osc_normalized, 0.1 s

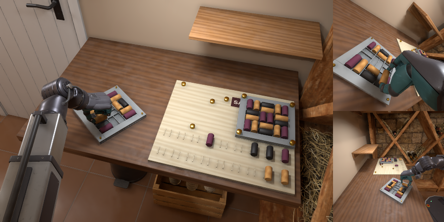R 718 -60 923, 0 0 -100, 64 -77 0, 21, tips 15 16 122, 15 70 123, 7 33 70, -8 28 64, -17 31 56. Base. Camera 42 -300 1725, 66 1 -75, 1 -100 0

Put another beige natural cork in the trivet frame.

[0.001, 0.001, 0.003, 0.006, -0.002, -0.015, 0.89, 0.000, 0.000, 0.000, 0.000, 0.000, 0.000, 0.000, 0.000, 0.000, 0.000, 0.000, 0.000, 0.000, 0.000, 0.000, 0.000, 0.000, 0.000]
